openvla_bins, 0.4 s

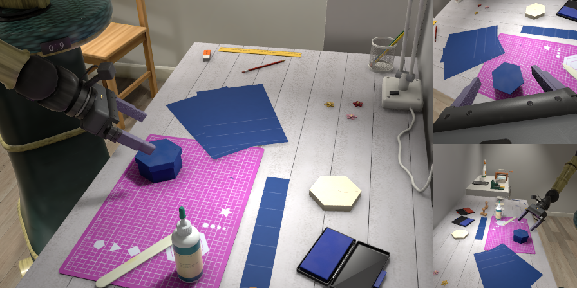R -144 -26 940, 76 40 52, 25 55 -79, 110. Camera 1311, -6 -80 -59

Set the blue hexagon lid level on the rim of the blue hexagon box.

114 114 114 127 125 132 255
